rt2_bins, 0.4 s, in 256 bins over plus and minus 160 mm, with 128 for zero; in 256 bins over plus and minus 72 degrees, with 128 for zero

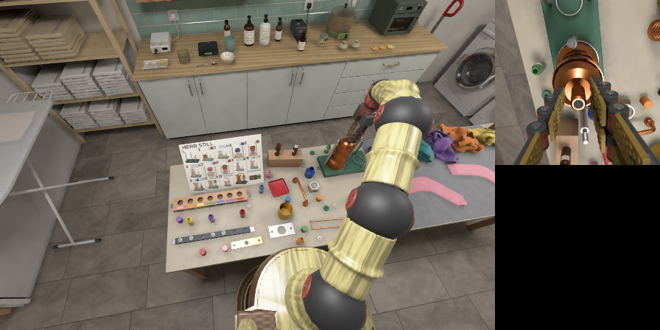R 715 -363 1080, -1 0 -100, -100 -3 1, 32. Base. Camera 52 183 1895, 53 -2 -85, -3 -100 0

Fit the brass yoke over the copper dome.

0 128 128 132 128 128 128 193 128 128 128
